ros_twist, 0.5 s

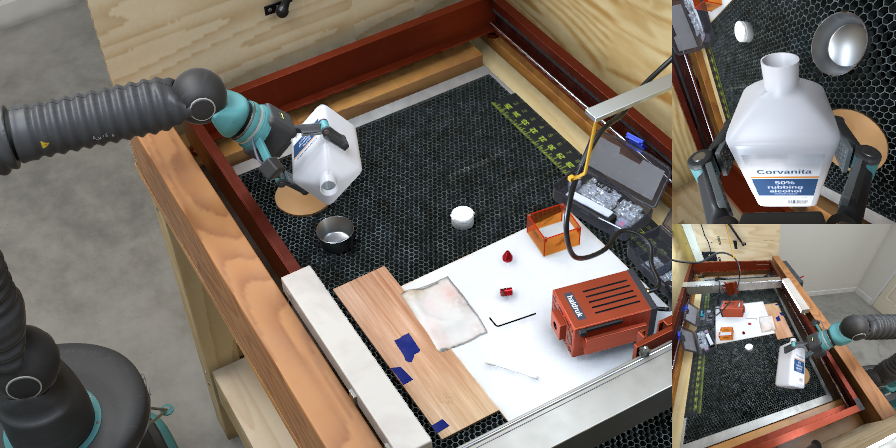R 587 -135 877, 66 -22 -72, -72 12 -69, 83. Camera 135 -1311 1984, 26 67 -70, 89 -45 -10

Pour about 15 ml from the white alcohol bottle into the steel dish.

twist: {linear: {x: 0.000, y: 0.001, z: -0.003}, angular: {x: 0.03, y: -0.02, z: 0.00}}
gripper: {position: 0.073}
